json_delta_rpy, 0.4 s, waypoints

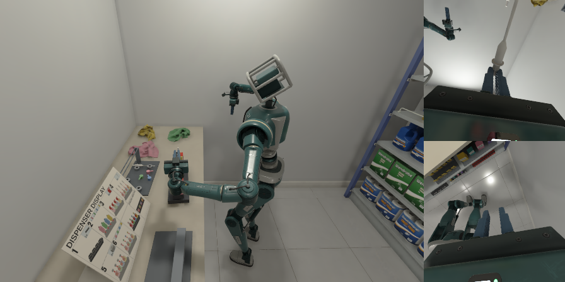R 332 -333 282, 0 0 -100, 18 -98 0, 22. L 391 414 319, 49 -86 17, 87 50 -1, 7. Base. Camera -81 1134 883, 32 -81 -50, -92 -39 4

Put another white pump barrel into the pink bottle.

{"right": {"position": {"x": 0.1, "y": 0.1, "z": -0.1}}, "left": {"position": {"x": 0.5, "y": 6.4, "z": -75.3}, "rotation": {"roll": -0.2, "pitch": -0.5, "yaw": -0.3}, "grip": 0.00}}
